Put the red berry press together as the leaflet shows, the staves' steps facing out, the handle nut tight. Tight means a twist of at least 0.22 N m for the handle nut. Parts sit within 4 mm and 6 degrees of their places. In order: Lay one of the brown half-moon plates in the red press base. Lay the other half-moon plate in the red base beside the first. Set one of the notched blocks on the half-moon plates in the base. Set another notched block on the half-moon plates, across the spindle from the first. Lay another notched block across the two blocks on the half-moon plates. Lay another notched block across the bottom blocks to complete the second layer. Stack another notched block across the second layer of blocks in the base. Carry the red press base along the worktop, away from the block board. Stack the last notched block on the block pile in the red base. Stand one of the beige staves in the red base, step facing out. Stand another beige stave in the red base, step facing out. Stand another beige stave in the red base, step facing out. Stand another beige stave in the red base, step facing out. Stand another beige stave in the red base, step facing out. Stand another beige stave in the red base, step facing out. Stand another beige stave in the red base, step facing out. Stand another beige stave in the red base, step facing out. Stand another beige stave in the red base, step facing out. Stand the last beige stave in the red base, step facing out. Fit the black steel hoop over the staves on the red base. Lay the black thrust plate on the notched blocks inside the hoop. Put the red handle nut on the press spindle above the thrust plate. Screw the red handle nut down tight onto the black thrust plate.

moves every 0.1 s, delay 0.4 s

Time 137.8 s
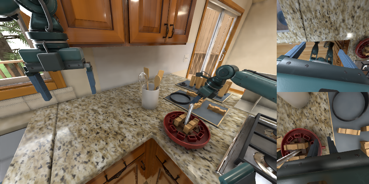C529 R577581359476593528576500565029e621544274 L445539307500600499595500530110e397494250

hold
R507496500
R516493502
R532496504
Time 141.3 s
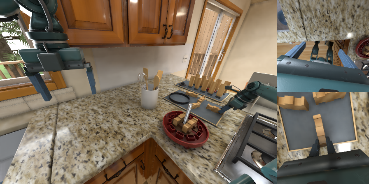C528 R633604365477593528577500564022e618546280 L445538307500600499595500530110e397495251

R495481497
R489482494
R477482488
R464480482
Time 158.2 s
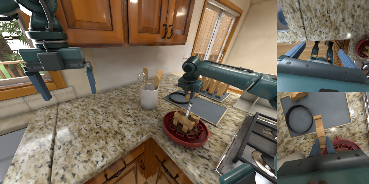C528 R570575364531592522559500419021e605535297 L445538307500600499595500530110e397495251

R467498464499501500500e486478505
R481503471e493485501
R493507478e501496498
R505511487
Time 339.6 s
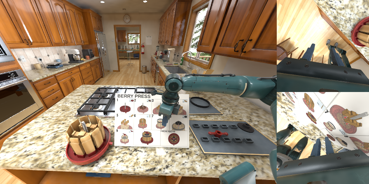C528 R531592329499600500555500584016e601533301 L367569273499600498590502544053e362540204

hold
hold
B499499501
B497497503
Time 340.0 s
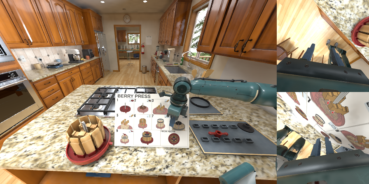C528 R539595331500600500557500582016e606536296 L367569273499600498590502544053e362540204

B495493507
B492489512
B488485516
B485481520
B483478523
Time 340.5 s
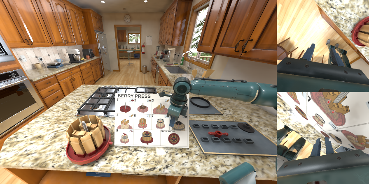C528 R539595331500600500557500582016e606536296 L367569273499600498590502544053e362540205

B481474526
B479472529
B477469532
B475466535
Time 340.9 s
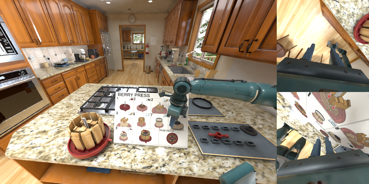C528 R539595331500600500557500582016e606536297 L367569273499600498590502544053e362540204

B473464537
B472463538
B472461539
B471460541
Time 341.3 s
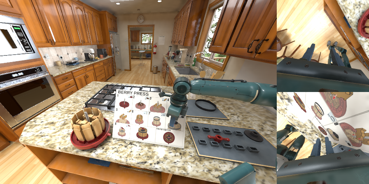C528 R539595331500600500557500582016e605536296 L367569273499600498590502544053e360540207

B471460541
B470459542
B470459542
B471460541
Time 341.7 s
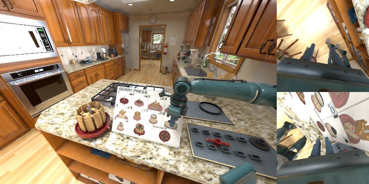C528 R539595331500600500557500582016e605536296 L367569273499600498590502544053e360540207

B472461540
B472463538
B473465537
R500500500 B475467534
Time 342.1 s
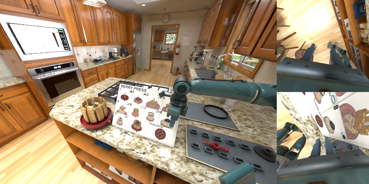C528 R539595331500600500557500582016e605536296 L367569273499600498590502544053e359540207

B477469532
B479472528
B482475526
B484478523
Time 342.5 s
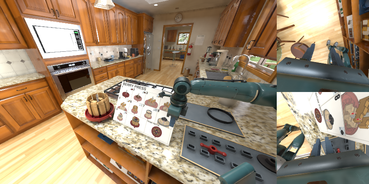C528 R539595331500600500557500582016e605536296 L367569273499600498590502544053e360540207

B486482519
B488486515
B492489511
B495493507
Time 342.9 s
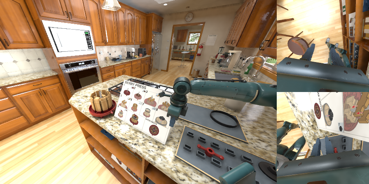C528 R539595331500600500557500582016e605536296 L367569273499600498590502544053e360540206

hold
hold
hold
R507497501
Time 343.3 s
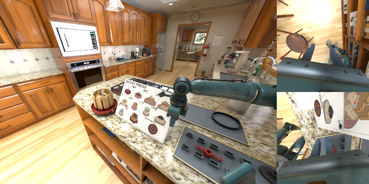C528 R539595331500600500557500582016e606536297 L367569273499600498590502544053e361540205

R518496503
R533498507
R545503509
R553507511
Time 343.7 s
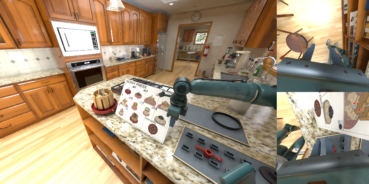C528 R539595331500600500557500582016e607536296 L367569273499600498590502544053e362540204

R558510512500500500503
R559512512
R559513512500500500503
R560514513
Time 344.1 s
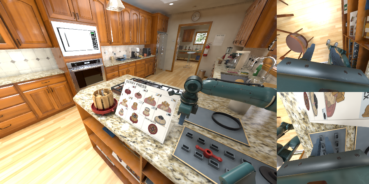C528 R555595334500600500557500582016e613539289 L367569273499600498590502544053e362540204

R560514513
R560515513501500500500
R559516512501500500504
R559516512
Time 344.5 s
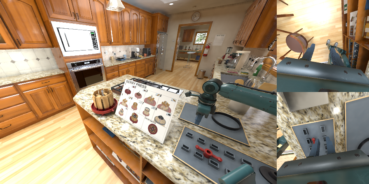C528 R580600339500600500557500582022e620545276 L367569273499600498590502544053e362540204

R559517513
R558518514
R557519513
R553519512
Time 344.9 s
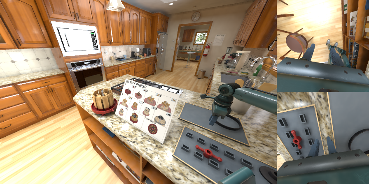C528 R606607344499600500557501582026e622547270 L367569273499600498590502544053e362540204

R547519511501500499500
R534517509e489497523 Le501500500
R520513506
R508506505
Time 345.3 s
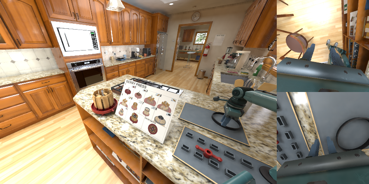C528 R633616349499600499557501582026e619547277 L367569273499600498590502544053e362540204

R502503502
hold
hold
R502507503500500499500
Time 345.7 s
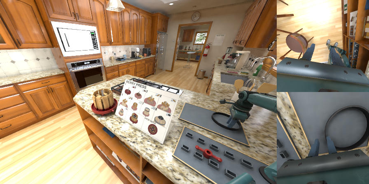C528 R643622351500600500557501582026e616547283 L367569273499600498590502544053e362540204

R505514505
R503516505500500499500
R501515502500500499474
R500509500
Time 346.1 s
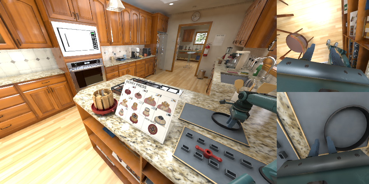C528 R644622352500600500557500582026e616547284 L367569273499600498590502544053e362540204

hold
hold
hold
hold
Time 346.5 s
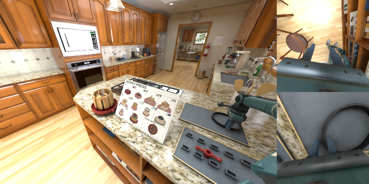C528 R645629353501600500557500583022e613549289 L367569273499600498590502544053e362540204

R500498500
R500489500500500500500
R499476500
R495460499
R491447497
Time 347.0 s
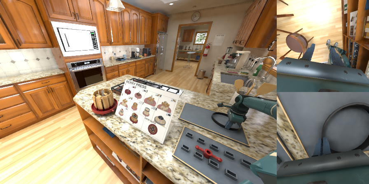C528 R645629353501600500557500582004e613549289 L367569273499600498590502544053e362540204

R483441495
R475442493500498500500
R467444491500493500500
R462447489500489500500
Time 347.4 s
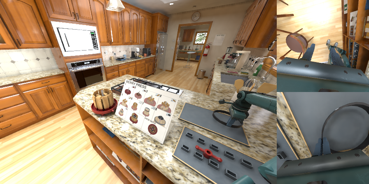C528 R644620352501600499557500582004e615546285 L367569273499600498590502544053e362540204

R456451488500485500500
R452455487500483501500
R449459485500481501500
R449464485501481500500
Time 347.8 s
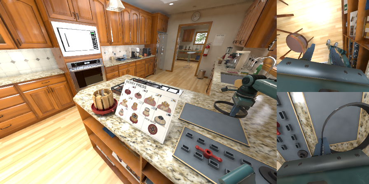C528 R634595350501600499554500584004e620545276 L367569273499600498590502544053e362540204

R462476489501486500500
R477487494500491501500
R486493496500494501500
R487493497500495500500
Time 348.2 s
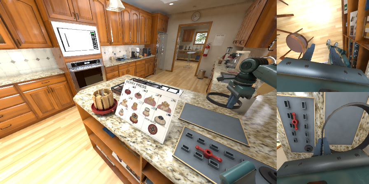C528 R615576344501600499533500594004e621545273 L367569273499600498590502544053e362540204

R486493496501495500500
R486493497501495500500
R487493496501495500500
R487493497501495500500
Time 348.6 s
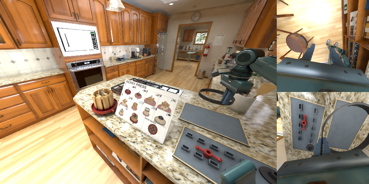C528 R603569341501600499518501598004e620544274 L367569273499600498590502544053e362540204

R484492496501493500500
R469486491501488501500e496494507
R452480486501481501500
R442479483501478500500e491479513
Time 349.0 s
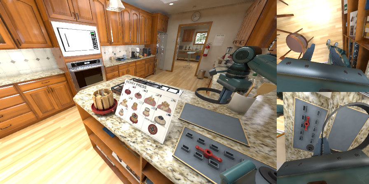C528 R598567340501600499511501599004e620543275 L367569273499600498590502544053e362540204

R440481482501477500500e489468512
R439485482500477500500
R439487482500477500500
R438491482500478501500
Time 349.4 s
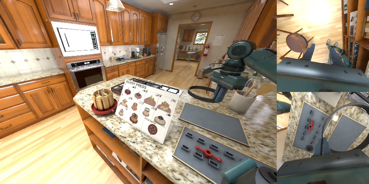C528 R581561335500600500488500599004e618538279 L367569273499600498590502544053e362541204

R437494482501479501500e475468519
R436498483501480501500e470467520
R437502483500481501500e466470522
R437508483500483501500e461473523
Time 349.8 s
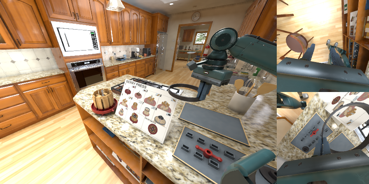C528 R559555329501600500460501591004e613527284 L367569273499600498590502544053e362540205

R438514483500485501500e458478523
R441522484500488501500e456484523
R447530487501492501500e458491522
R457538490e464498520
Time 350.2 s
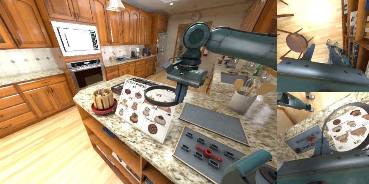C528 R532554321501600499434501575004e600513293 L367569273499600498590502544053e362540205

R468543492e470505519
R481539496500500502500e482508514
R491531499e490509509
R497517500e497507505
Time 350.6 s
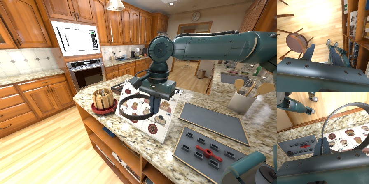C528 R508563314502600499421502562004e582506303 L367568273499600498590502544053e362540205

R499505500e500502501
hold
hold
R500499501
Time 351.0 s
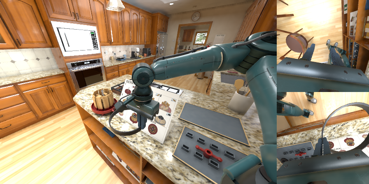C528 R498580312501600499421501561004e572509310 L367569273499600498590502544053e362540204

B501501498
B504505494
B508510489
B512514484
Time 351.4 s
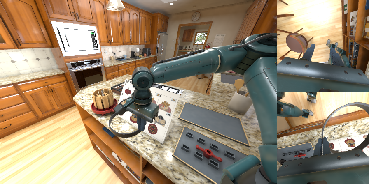C528 R498581312500600499421501561004e572509310 L367569273499600498590502544053e362540204

B515518480
B518521475
B521525471
B524528467
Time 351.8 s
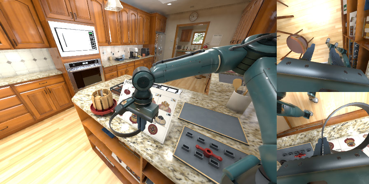C528 R498581312500600499421501561004e572509310 L367568273499600498590502544053e362540205

B526531465
B528533462
B529534460
B531536457
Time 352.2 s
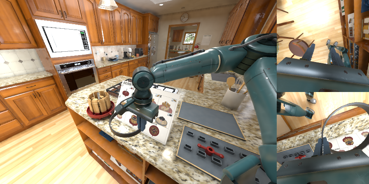C528 R498581312500600499421501561004e573509310 L367568273499600498590502544053e364540202

B532537456
B533538455
B533537456
B532537456
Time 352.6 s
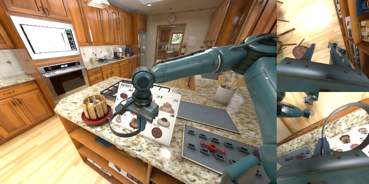C528 R498581312500600499421501561004e573509310 L367568273499600498590502544053e364540202

B532536457
B531536457
B529534460
B527532463
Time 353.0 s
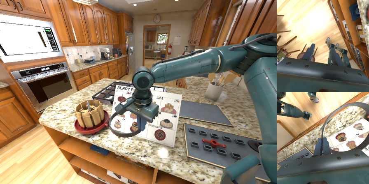C528 R498581312500600499421501561004e573509310 L367569273499600498590502544053e365540202

B525529466
B523527468
B520524472
B517520476
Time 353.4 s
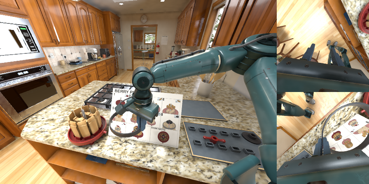C528 R498581312500600499421501561004e573509310 L368569273499600497590502544053e364540202

B513516481
B510512486
B507509491
B503504495
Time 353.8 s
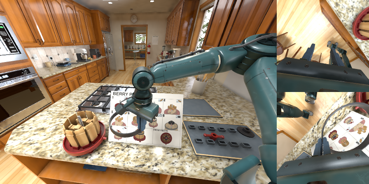C528 R498581312500600499421501561004e572509310 L368569273499600497590502544053e362540204

hold
hold
hold
hold
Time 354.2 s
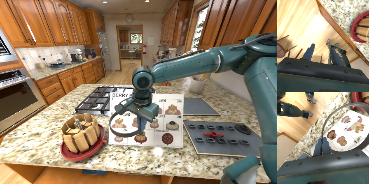C528 R498581312500600499421501561004e572509310 L367569273499600497590502544053e362540204

R492494501
R484488501
R469486502
R455488504e456492505
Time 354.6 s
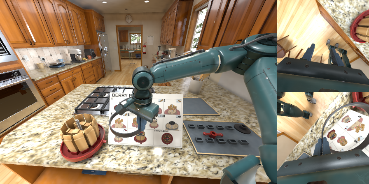C528 R498581312500600499421501561004e572509310 L367568273499600498590502544053e362540205

R444491505e445494505
R440494505501499501500e442498503
R440497505e441503500
R439501505e441508497
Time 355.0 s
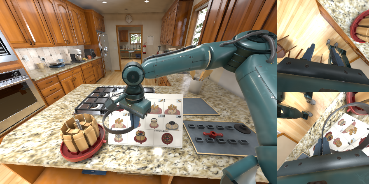C528 R489577313500600499421501561004e565507311 L367568273499600498590502544053e362540205

R438505506e441513494
R440508506e443516491
R448513505502499502500e449518490
R458516504e458519490
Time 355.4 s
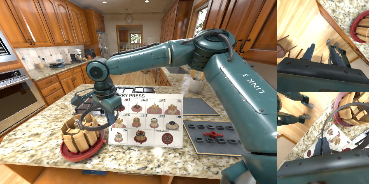C528 R464575315501600498420502560004e541506312 L367569273499600498590502544053e362540205

R472519504e471519494
R485518503e484514498
R495511502e494506500
hold
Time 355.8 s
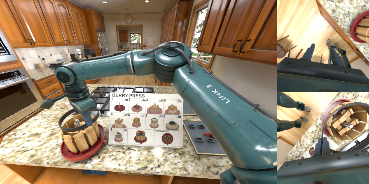C528 R438581316501600499420501560004e513515308 L367569273499600498590502544053e362540205

hold
hold
hold
hold
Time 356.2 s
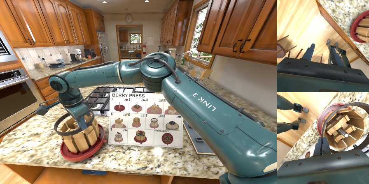C528 R434586317500600499420501560004e508519307 L367568273499600498590502544053e362540205

hold
R501499500
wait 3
R500504501501501501500
R501509501502501502500
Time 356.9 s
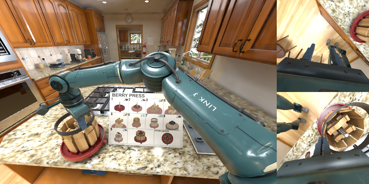C528 R435586317500600499420501560004e509519307 L367568273499600498590502544053e362540205

R501511500
R501509500501500502500
R500507500
R500507500500500500512
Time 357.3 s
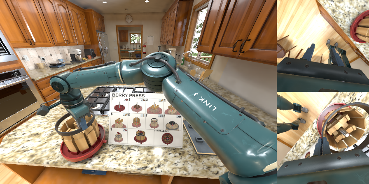C528 R435588317500600500420500560004e509519308 L367568273499600498590502544053e362540205

R499505500
hold
hold
hold
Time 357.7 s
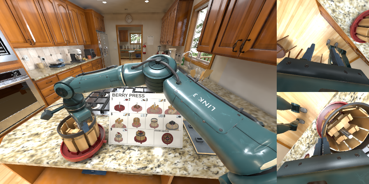C528 R435592317498600500420498560004e510521309 L367568273499600498590502544053e362540205

hold
R500491500
R502483500
R507481501e508486499
R516485502
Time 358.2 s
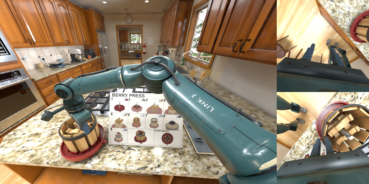C528 R435593317498600500420498560016e510522309 L367568273499600498590502544053e362540205

R532489504499504500500
R548493507499509501500e547484514
R559496509498515501500e558483513
R563499509498520502500e562486509
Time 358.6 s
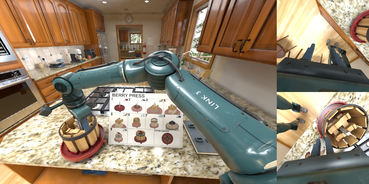C528 R437587317498600501420498560016e511519309 L367568273499600498590502544053e362540205

R564502508498524502500e564489504
R565504509497527502500e565492500
R564504509497529503500e565496495
R565505509498531503504e566499490
